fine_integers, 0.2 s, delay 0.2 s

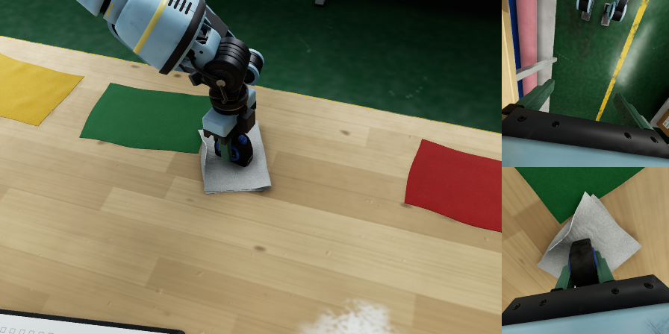R 293 -567 27, 0 0 -100, 23 97 0, 32. L 432 -31 237, 0 0 -100, 0 100 0, 110. Camera 542 -1205 802, -20 60 -77, 96 30 -2
29295,-56714,2694,3649,31195,-39,3186,43151,-3081,23745,-14,31409,-6,11000

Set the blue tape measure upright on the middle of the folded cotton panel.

29292,-56713,2606,3644,31188,-52,6186,43144,-3053,23749,-14,31408,-10,11000
